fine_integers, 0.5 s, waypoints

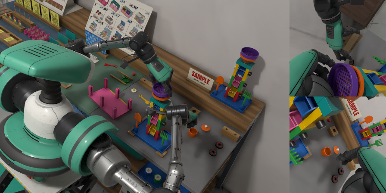R 432 -354 190, 7 -25 -96, 94 34 -2, 94, tips 15 -8 124, 24 101 126, 6 101 125, -10 40 66, -22 39 59. L 466 -197 308, 34 -6 -94, 13 99 -1, 51, tips 16 -4 125, 15 -95 126, 6 -45 63, -10 -43 56, -22 -42 51. Base. Camera -325 -649 1079, 61 41 -67, 63 -77 10
43192,-35431,19020,16834,23938,-2506,9386,1509,-791,12393,2398,10115,12584,643,10076,12535,-996,4015,6593,-2172,3944,5910,46592,-19655,30800,1809,27868,-512,5064,1646,-423,12473,1501,-9495,12615,604,-4479,6312,-999,-4260,5568,-2177,-4173,5122,0,0,0

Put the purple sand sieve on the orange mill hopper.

43183,-35401,19015,16835,23940,-2511,9355,1514,-788,12394,2391,10151,12552,641,10092,12534,-1000,4027,6601,-2153,3942,5911,46553,-19602,29797,1807,27872,-529,3585,1555,-1423,12472,1524,-8535,12732,606,-4485,6312,-1043,-4208,5569,-2137,-4173,5132,6,-4,1
